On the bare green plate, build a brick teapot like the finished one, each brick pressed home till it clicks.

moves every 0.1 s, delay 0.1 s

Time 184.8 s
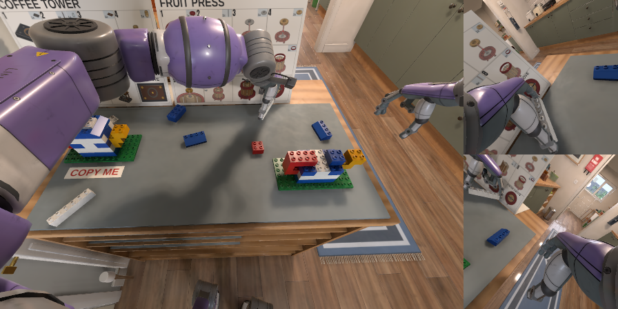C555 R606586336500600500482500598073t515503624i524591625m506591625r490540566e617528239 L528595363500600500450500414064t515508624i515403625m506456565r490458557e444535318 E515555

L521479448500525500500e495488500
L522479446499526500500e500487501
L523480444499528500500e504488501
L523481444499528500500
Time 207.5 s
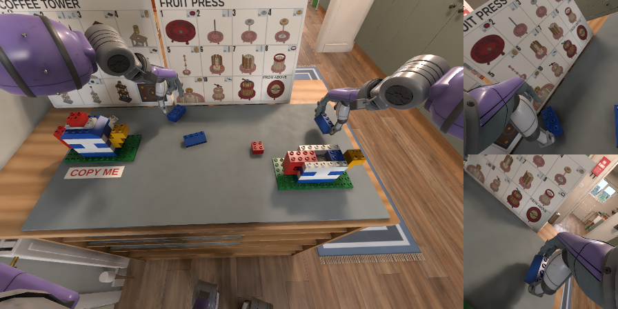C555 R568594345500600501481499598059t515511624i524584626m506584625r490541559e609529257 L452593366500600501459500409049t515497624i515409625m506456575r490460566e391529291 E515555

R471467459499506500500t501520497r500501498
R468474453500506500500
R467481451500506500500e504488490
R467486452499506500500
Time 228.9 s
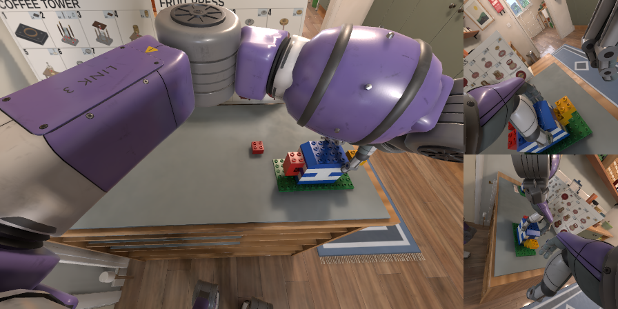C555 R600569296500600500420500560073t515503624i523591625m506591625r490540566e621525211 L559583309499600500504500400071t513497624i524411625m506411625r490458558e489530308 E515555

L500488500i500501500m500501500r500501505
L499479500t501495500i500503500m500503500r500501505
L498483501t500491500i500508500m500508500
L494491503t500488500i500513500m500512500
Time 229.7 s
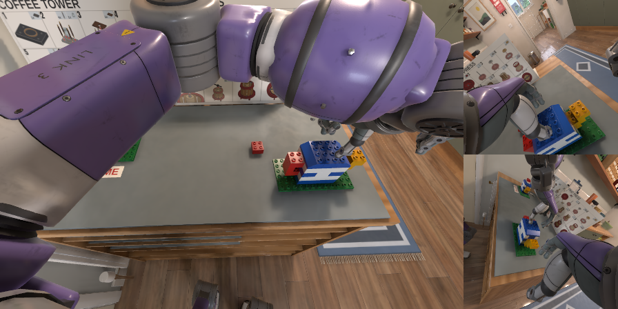C555 R600569296500600500420500560073t515503624i523591625m506591625r490540566e621525211 L552576313499600500504500400048t515485624i524423625m506422625r490459566e482526311 E515555

L448508525t500501500i500501500m500501500e446497514
L450515524500499500500t501488498i500508499m500507499r500500499e447506510
L453521522500498500500t500501500i501500500m500501500r500499500e450510506
L460523519i500499500e458511502
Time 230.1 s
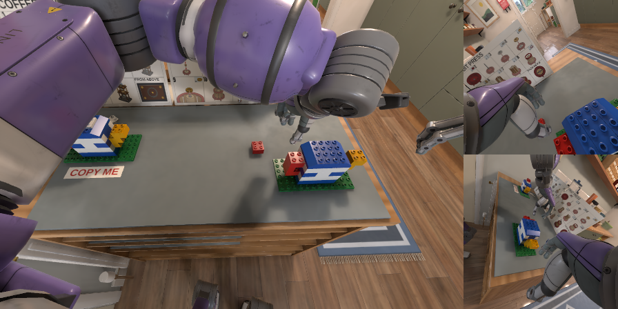C555 R600569296500600500420500560073t515503624i523591625m506591625r490540566e621525211 L530579323500600500505500400039t515479624i523426625m506425625r490460566e459523317 E515555

L474524513t499507501i500496501m500497501r500500501e473512500
L485525507e485513500
L494525503e496513500
L499523500e501512500
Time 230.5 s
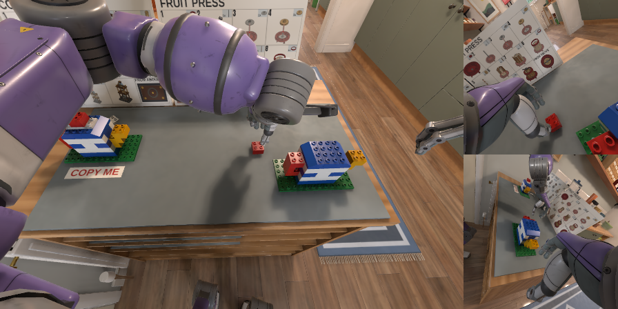C555 R600569296500600500420500560073t515503624i523591625m506591625r490540566e621525211 L518590329500600500507500400041t515481624i524425625m506425625r490460566e446529318 E515555

L501513500
L501505500
L500501500
hold
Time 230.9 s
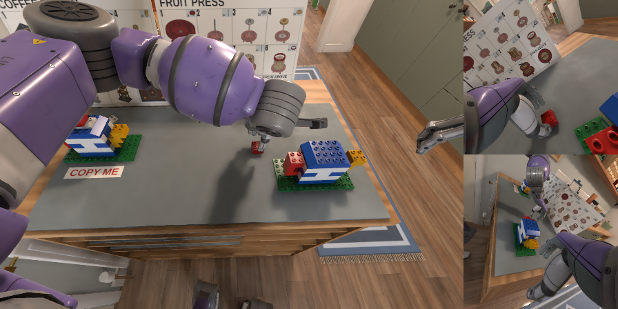C555 R600569296500600500420500560073t515503624i523591625m506591625r490540566e621525211 L517596329499600500507500400041t515481624i523425626m506425625r490460566e446532318 E515555

hold
L500507500500499499500
L500514500t500497500i500503500m500503500
L500516500t500495500i500505500m500505500
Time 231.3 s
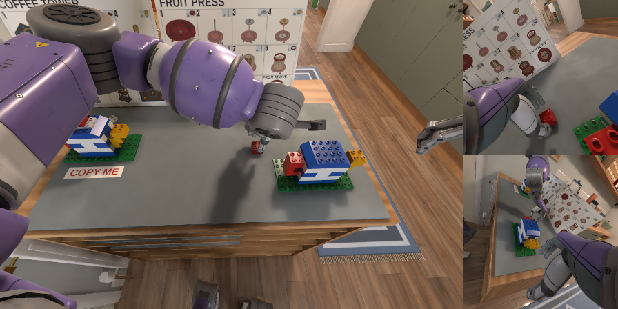C555 R600569296500600500420500560073t515503624i523591625m506591625r490540566e621525211 L517598329500600500507500400041t515481624i523425626m506425625r490460566e446533318 E515555

L500513499t500495500i500505500m500505500
L500507499t500496500i500506500m500505500
Lt500496500i500506500m500505500
L500501500t500499500i500503500m500505500
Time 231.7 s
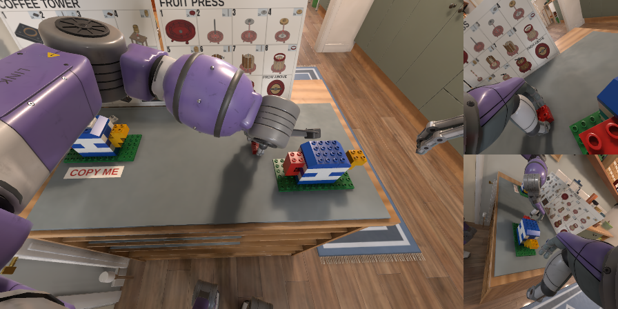C555 R600569296500600500420500560073t515503624i523591625m506591625r490540566e621525211 L517602329500600500508500400030t515476624i524431626m506431625r490460566e447536318 E515555

Lt500496499i500502499m500501499
Lt501488497i499505498m500504498r500500498
Lt502481495i499508498m500507497r500500497
L500500500i499509498r500500497
Lt502482495i499510498m500508497r500500497
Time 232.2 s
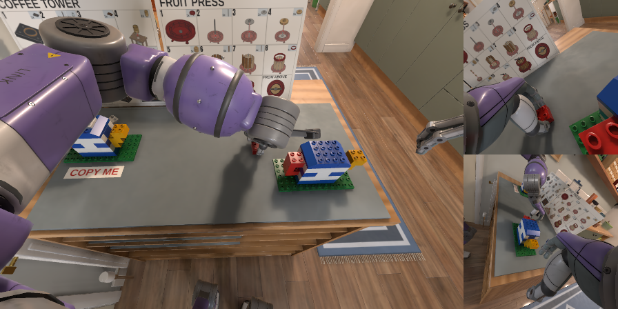C555 R600569296500600500420500560073t515503624i523591625m506591625r490540566e621525211 L517602329500600500507500400027t515474624i524433625m506432625r490460564e447536318 E515555

L500499500r500500497
L500493500m499509497r500500497
L498487501r500500497
L491487502500498500500e492490500
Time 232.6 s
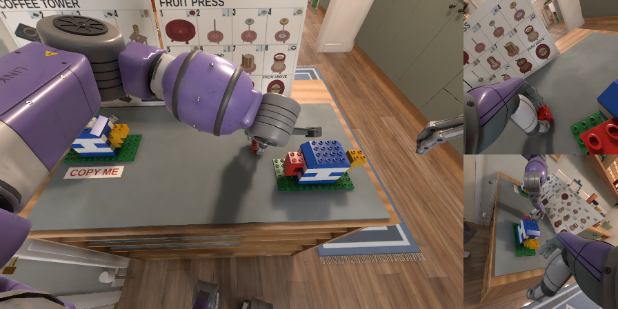C555 R600569296500600500420500560073t515503624i523591625m506591625r490540566e621525211 L517601329500600500507500400027t515474624i524433626m507433625r490460560e447535318 E515555

L481490505500496500500m500508497r500499497e484491499
L465492508500493500500e469492497
L452493511500490500500e459494493
L444492513500488500500r500499499e452494489
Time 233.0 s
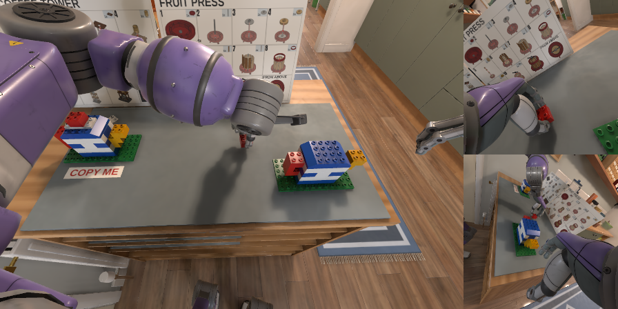C555 R600569296500600500420500560073t515503624i523591625m506591625r490540566e621525211 L506596332500600500515500401027t515474624i524433626m506433625r490459557e439532317 E515555

L442492513500488500500e451493485
L442493512499488501500e451495481
L441492513500488501500e452495477
L441494513500488501500e456495475
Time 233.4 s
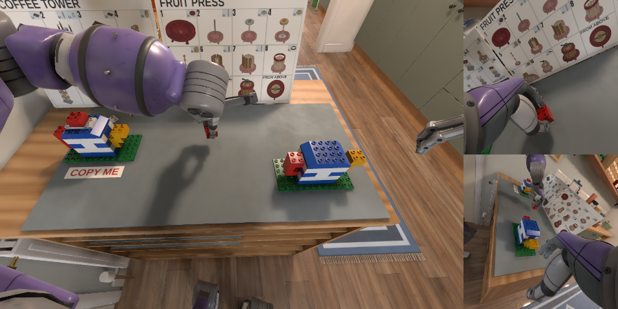C555 R600569296500600500420500560073t515503624i523591625m506591625r490540566e621526211 L481593338500600500533500406027t515474624i524433626m506433625r490458556e417530311 E515555

L440495513500488500500e457496471
L441496513500488500500e462498470
L442497513500488501500e468499471
L441498513500488501500e470498470
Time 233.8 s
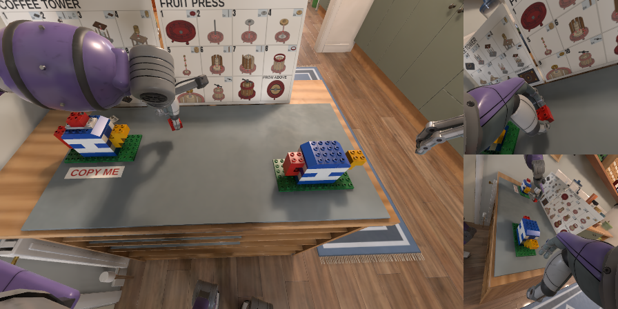C555 R600569296500600500420500560073t515503624i523591625m506591625r490540566e621525211 L455591344501600500550500413027t515474624i524433626m506433625r490458556e399528299 E515555

L441499513500488501500
L442500513500488500500
L442501513500488500500
L441502513500488501500
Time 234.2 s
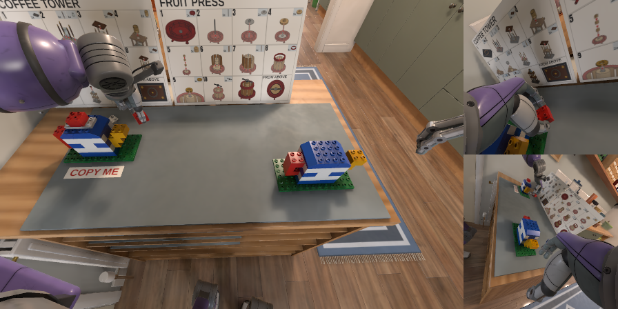C555 R600569296500600500420500560073t515503624i523591625m506591625r490540566e621525211 L429590349501600499565499424027t515474624i524433626m506433625r490458556e387528286 E515555

L443503513500488501500
L445504512501489500500
L452503511501490500500
L466503507500493501500
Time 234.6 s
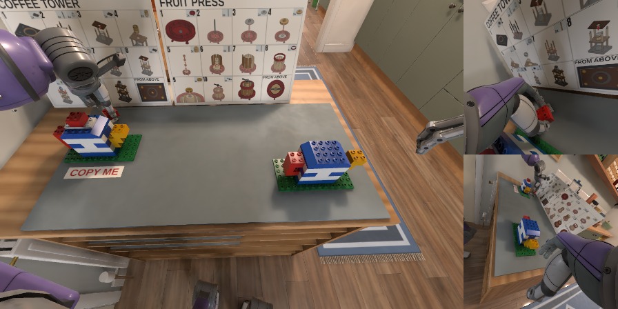C555 R600569296500600500420500560073t515503624i523591625m506591625r490540566e621525211 L404592355501600499577499436027t515474624i524433626m506433625r490458556e382529277 E515555

L482504504500496501500
L493507502
L499509501
L500506500
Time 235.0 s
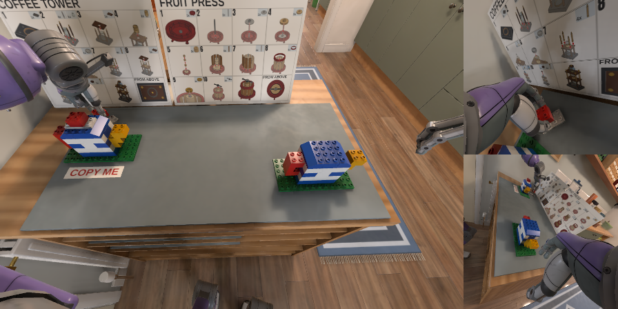C555 R600569296500600500420500560073t515503624i523591625m506591625r490540566e621525211 L397594356500600499580500440027t515474624i524433626m506433625r490458556e381529276 E515555

hold
hold
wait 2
L500505500501500500500
L500510499502500499500
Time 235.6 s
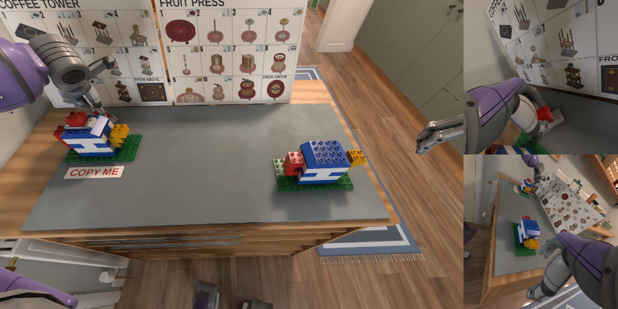C555 R600569296500600500420500560073t515503624i523591625m506591625r490540566e621525211 L397595356500600499580500440027t515474624i524433626m506433625r490458556e381530277 E515555

L500510499
L500508500
L500506500
L500505500
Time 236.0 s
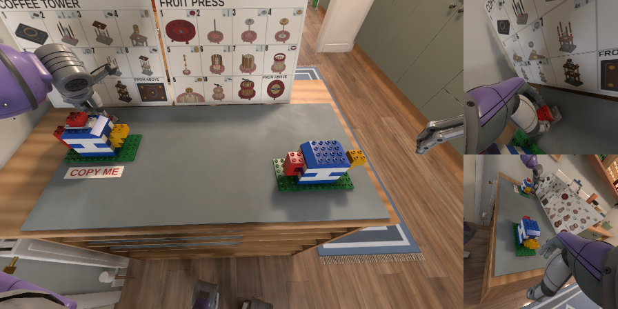C555 R600569296500600500420500560073t515503624i523591625m506591625r490540566e621525211 L397599356501600501580500440027t515474624i524433626m506433625r490458556e381530276 E515555

hold
hold
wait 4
L500503500t502474491i498514495m499511496r500499500
L500505500t503471490i498516495m499513496
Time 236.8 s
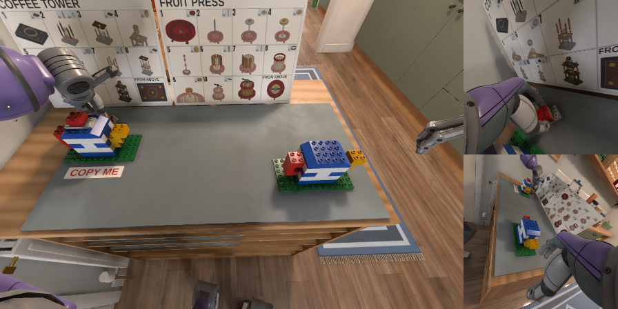C555 R600569296500600500420500560073t515503624i523591625m506591625r490540566e621525211 L397600356501600501580500440026t515474624i524433626m506433625r490458556e381531277 E515555

L500507500t503470489m499514495
L500509500500500500500i498516495
L500509500
L500509500e501497503
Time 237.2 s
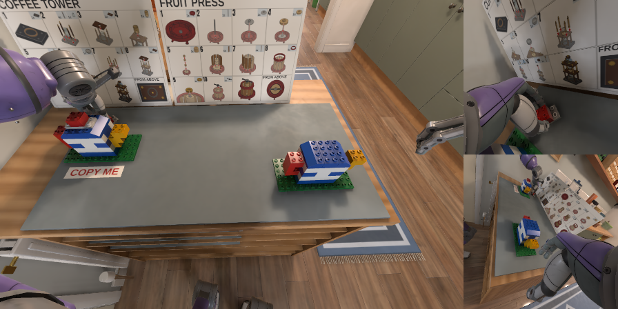C555 R600569296500600500420500560073t515503624i523591625m506591625r490540566e621525211 L397601357500600502580501440026t515474624i523434625m506433625r490457556e381531277 E515555

hold
hold
hold
hold
L500503499t503473491i499514496m500512495
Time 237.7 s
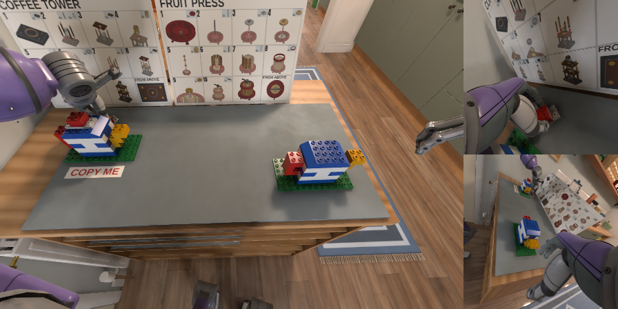C555 R600570296500600500420500560073t515503624i523591625m506591625r490540566e621526211 L397602357500600502580501440026t514474624i523434625m505433625r490457556e381530278 E515555

L500496499t503475492i499513496m500511496
L500484500t502477493i499512496
L501470500t502478494i499511497m500510497
L505464498500501500500t502479494
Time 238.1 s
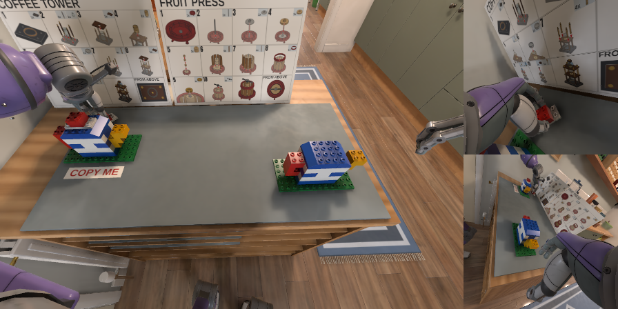C555 R600569296500600500420500560073t515503624i523591625m506591625r490540566e621525211 L397597356501600502580501440026t515474624i524434625m506433625r490457556e381530276 E515555

L513464496500503500500t502480494i499510497
L527465493500505500500
L541466488500506500500t502481495m500510497
L552469485499508500500
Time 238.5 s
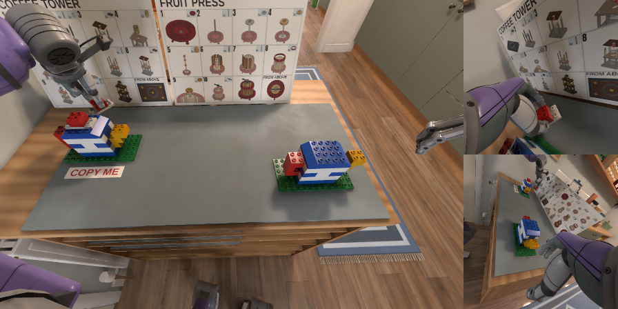C555 R600569296500600500420500560073t515503624i523591625m506591625r490540566e621525211 L406581354501600502577501436026t515474624i524433625m506433625r490457556e380528275 E515555

L558474483499510500500
L559485483499510500500i498509498e513491523
L560494482499510500500e517490526
L559498482500510500500e520492528
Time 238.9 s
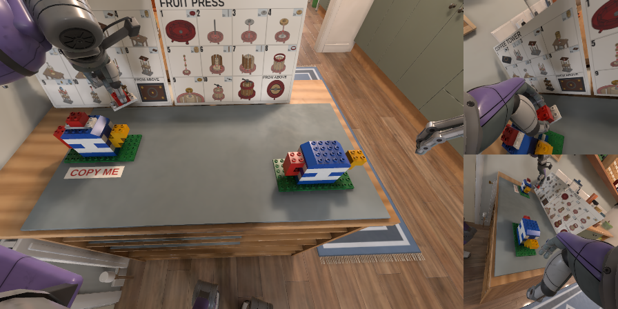C555 R600569296500600500420500560073t515503624i523591625m506591625r490540566e621525211 L427572347501600502568501427027t515475624i524434625m507433625r490457556e384525281 E515555

L559499482499509500500e524493531
L558499483499509500500e529491533
L559498483499510500500
L559498483499510500500
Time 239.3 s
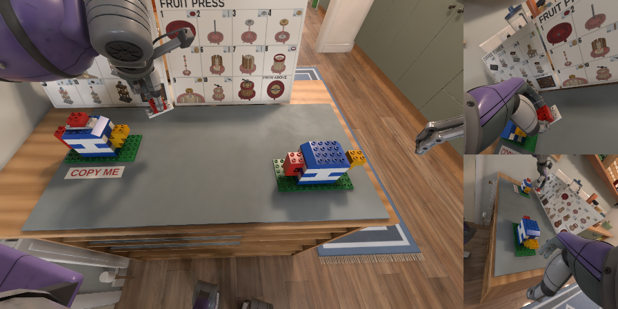C555 R600570296500600500420500560073t515503624i523591625m506591625r490540566e621525211 L456571338500600501556501417027t515475624i523433625m507433625r490457556e395521295 E515555

L559498482500509499500e543490531
L558498482500509499500e547479527
Re500500500 L557498483499510500500e552473521
L557498483499510500500e553476517
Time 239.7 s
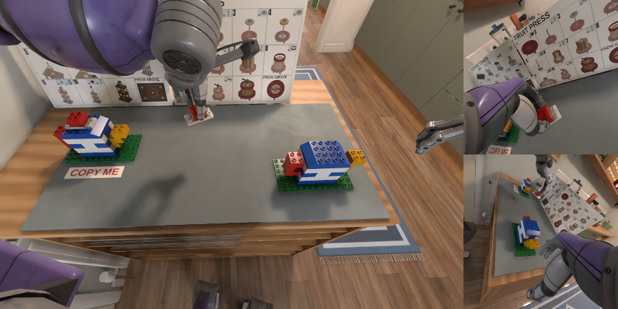C555 R600569296500600500420500560073t515503624i523591625m506591625r490540566e621525211 L482570330500600501543501410027t515475624i523433625m507433625r490457556e415516308 E515555

L557498483500509500500e556477512
L558497483500509500500e556484509
L557497483499510499500e554494505
L559498482499510499500e555497502
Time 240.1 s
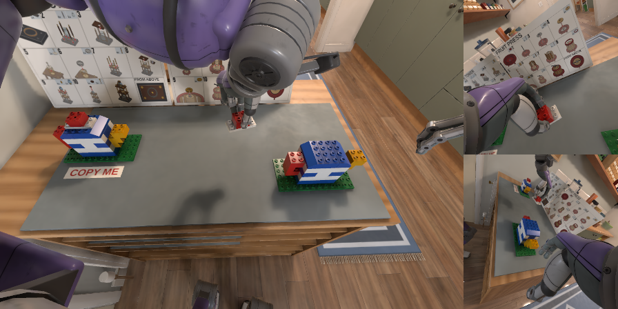C555 R600569296500600500420500560073t515503624i523591625m506591625r490540566e621525211 L507569323500600501529501404026t515475624i523433625m507433625r490457556e440506314 E515555

L558498483500510500500
L557498483500510500500
L557498483500509499500t503481495m499509496
L554498484500509499500e546500488
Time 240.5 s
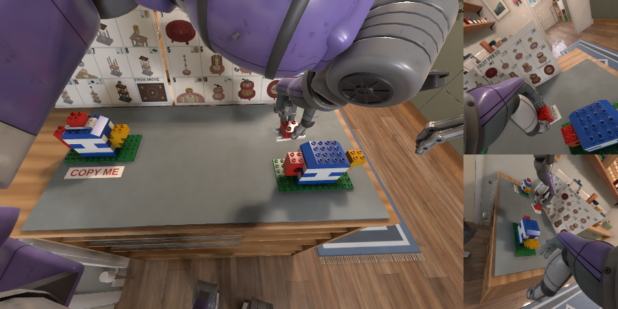C555 R600570296500600500420500560073t515503624i523591625m506591625r490540566e621525211 L533568315499600500515500401026t515475624i523433625m507433625r490457556e464506314 E515555

L547498486500508499500e538505489
L534498490500506499500
L518500495500503499500
L507504498
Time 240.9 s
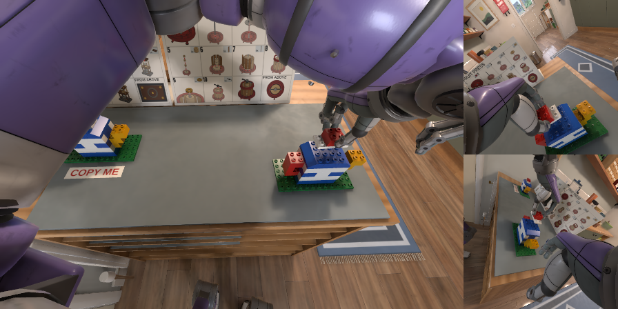C555 R600570296500600500420500560073t515503624i523591625m506591625r490540566e621525211 L551568309500600500505500400026t516475624i523433625m506434625r490457556e481508309 E515555

L501508499e501511503
L499507500e500511503
hold
hold
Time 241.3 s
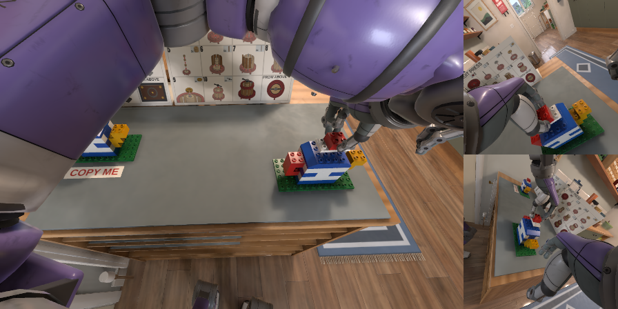C555 R600569296500600500420500560073t515503624i523591625m506591625r490540566e621525211 L552570309500600500504500400026t516475624i523433625m506434625r490457556e482511309 E515555

hold
hold
L500505501500503499500t500481495i500509498
L500510501500504498500e494511505
L500510500500503499500e496516505
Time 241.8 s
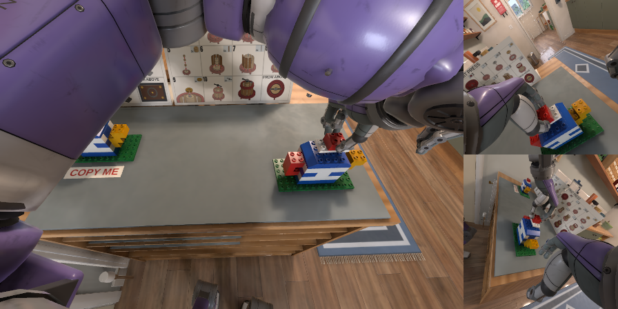C555 R600569296500600500420500560073t515503624i523591625m506591625r490540566e621525211 L552571309502600500502500400027t516475624i524433626m506433625r490457556e482511310 E515555

L500507500e499514503
L500506500
L500506500
hold
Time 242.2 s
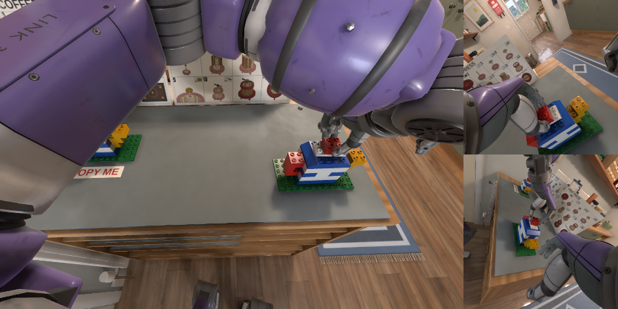C555 R600569296500600500420500560073t515503624i523591625m506591625r490540566e621525211 L552574309502600500500500400026t515475624i524434626m506433625r490457556e481517311 E515555

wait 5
L500501500
L500499500500499500500
L500499500500497500500t503481495
L500499500500495500500
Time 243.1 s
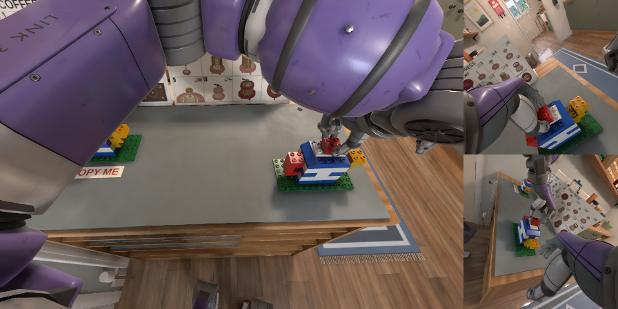C555 R600569296500600500420500560073t515503624i523591625m506591625r490540566e621525211 L552574309502600500501500400026t515475624i524434626m506433625r490457556e481517311 E515555

L500502500500496500500
L500504500
hold
hold
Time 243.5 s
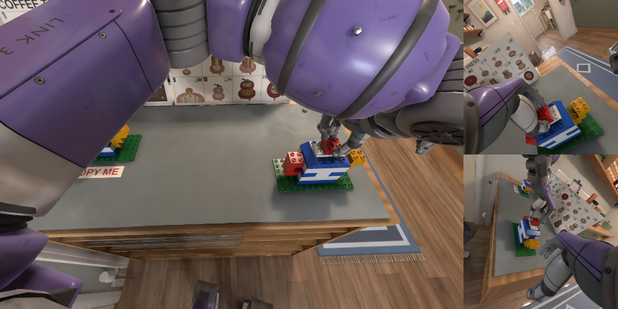C555 R600569296500600500420500560073t515503624i523591625m506591625r490540566e621525211 L552575309502600500506500400026t515475624i524434626m506433625r490457556e482518311 E515555

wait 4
L500505500t504471490i498514496m499513495
L500508500t505461483i497519493m499518492
L500511500t505460483i497519493m499519492
L500515500i497520493e501514501
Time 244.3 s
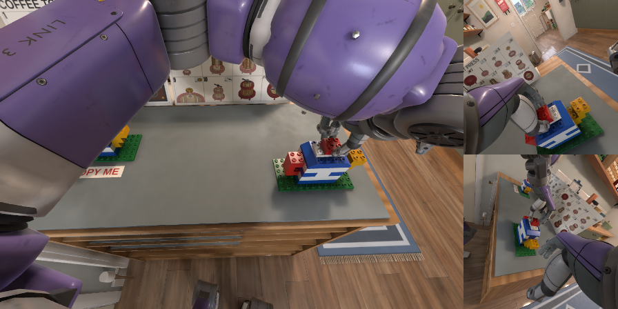C555 R600569296500600500420500560073t515503624i523591625m506591625r490540566e621525211 L552575309503600500506500400025t515474624i524434625m506434624r490457556e482518311 E515555

L500518500e502518501
L500517500i497520493e501517501
L500516500
L500513500
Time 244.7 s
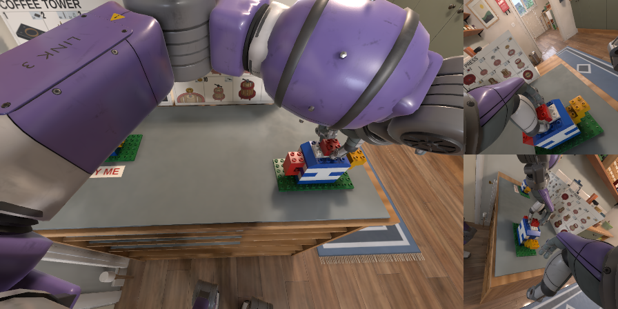C555 R600569296500600500420500560073t515503624i523591625m506591625r490540566e621526211 L552577310503600501506501400025t515475624i525435625m506434624r490457556e482522311 E515555

hold
hold
L500504500t502478494i498510497m500509497
L500496500t501500500i500501500m500501500
L500495500t500501500i500499500m500499500
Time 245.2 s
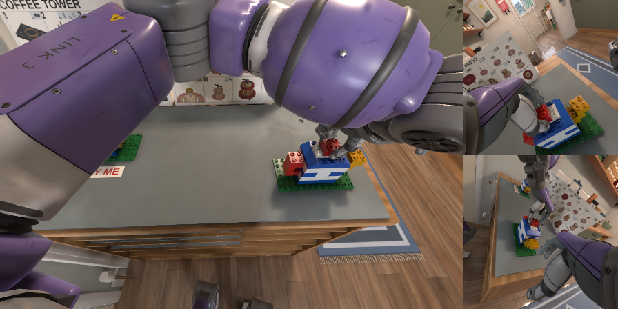C555 R600570296500600500420500560073t515503624i523591625m506591625r490540566e621525211 L552577309502600500506500400026t515475624i524434625m507434624r490457556e482523311 E515555

Lt500501500i500498500m500499500
Lt500500499i500498500m500498500
L500499500t500501500i500497500m500498500
Lt500506499i500493500m500493500r500502504
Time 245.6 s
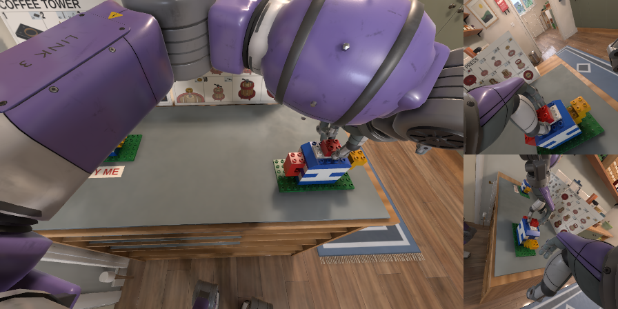C555 R600569296500600500420500560073t515503624i523591625m506591625r490540566e621525211 L552576309502600500506500400031t515478624i525432625m506432624r490457556e482522311 E515555

Lr500501505
L500499500t500503500i499496500m500496501r500501505
L500498500i499497500m500497501r500501505
L500489500t500501501i499496500m500497501r500501505
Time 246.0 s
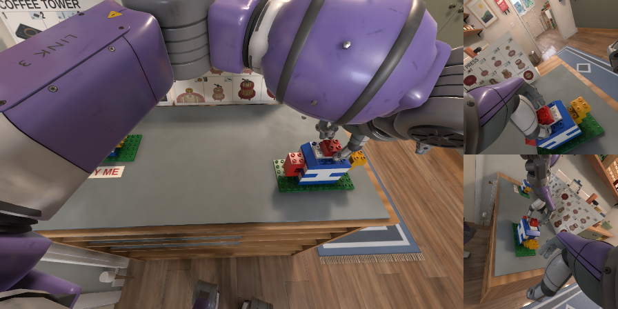C555 R600569296500600500420500560073t515503624i523591625m506591625r490540566e621525211 L552575309502600500506500400043t515483624i524426625m507426625r490458561e482522311 E515555

L499480500m500497500r500501504
L495482501t500507500i500493500m500492500
L488487503t500512500i500488500m500488500e487483503
L473490508500501500500t500516500i500484500m500484500e473470505
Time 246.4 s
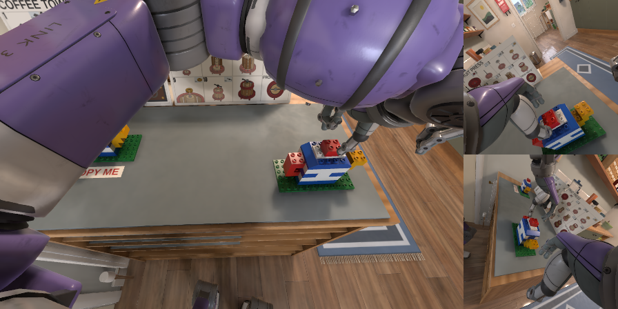C555 R600569296500600500420500560073t515503624i523591625m506591625r490540566e621525211 L550569309502600500506500400053t515487625i524419625m507419625r490460566e481519311 E515555

L458491512500501501500t500517500i500483500m500483500e459470507
L446490515t500513500i500488500m500487500e447481508
L443492515e442491507
L442495515499501501500
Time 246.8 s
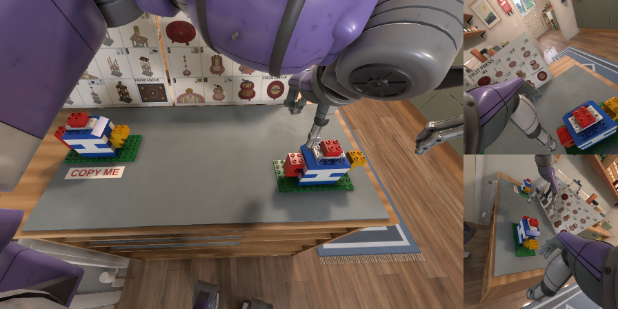C555 R600570296500600500420500560073t515503624i523591625m506591625r490540566e621525211 L531565315502600500505500400092t514506625i524399626m507400626r490460566e464507314 E515555

L442495516
L440501517500501502500
L441503516e436504487
L445505515500501501500
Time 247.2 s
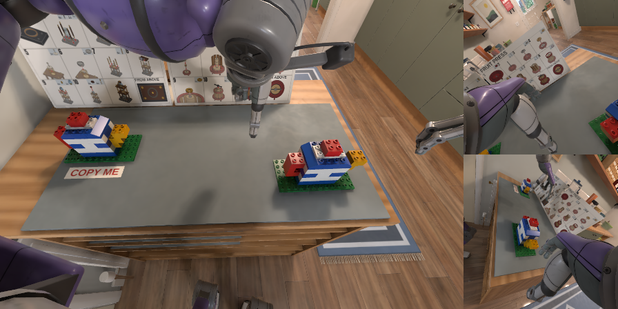C555 R600569296500600500420500560073t515503624i523591625m506591625r490540566e621525211 L505564322501600500503500400094t515508624i524399626m507399626r490460566e435509314 E515555

L451506513
L466506509500500501500
L481508506
L493510503
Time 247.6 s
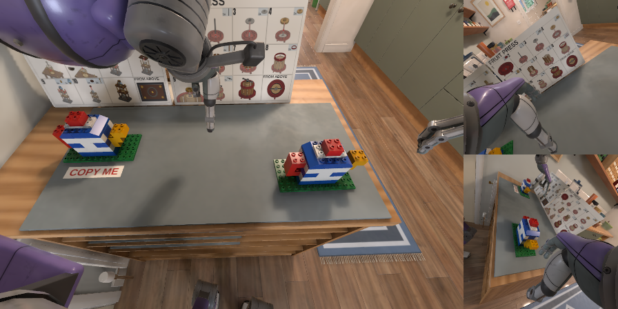C555 R600569296500600500420500560073t515503624i523591625m506591625r490540566e621525211 L487565327500600500502500400094t515508624i524399626m507399626r490460566e413512307 E515555

L498511501
L500507500
hold
hold
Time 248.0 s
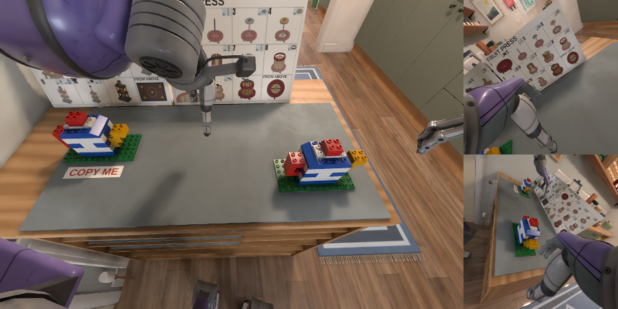C555 R600569296500600500420500560073t515503624i523591625m506591625r490540566e621525211 L486569327500600500502500400094t515508624i524399626m507399626r490460566e411515306 E515555

hold
hold
hold
hold
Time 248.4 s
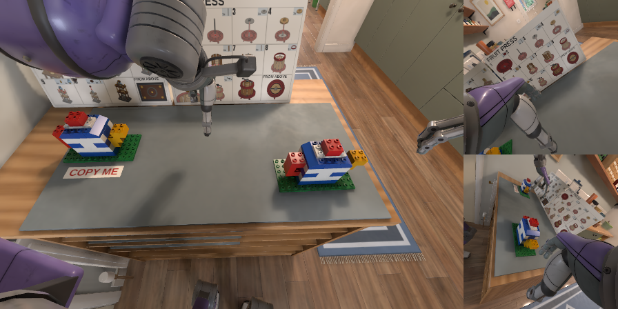C555 R600569296500600500420500560073t515503624i523591625m506591625r490540566e621525211 L486569327500600500502500400094t515508624i524399626m507399626r490460566e411515306 E515555

hold
hold
hold
hold
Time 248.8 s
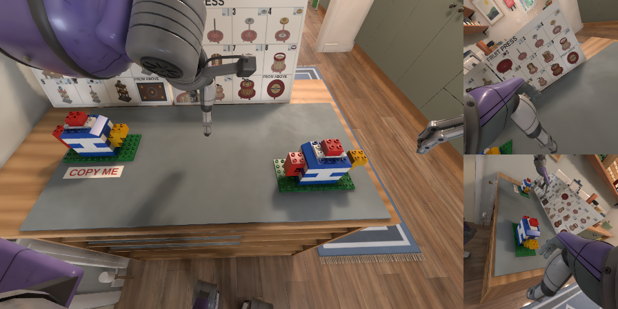C555 R600569296500600500420500560073t515503624i523591625m506591625r490540566e621525211 L486569327500600500502500400094t515508624i524399626m507399626r490460566e411515306 E515555

done
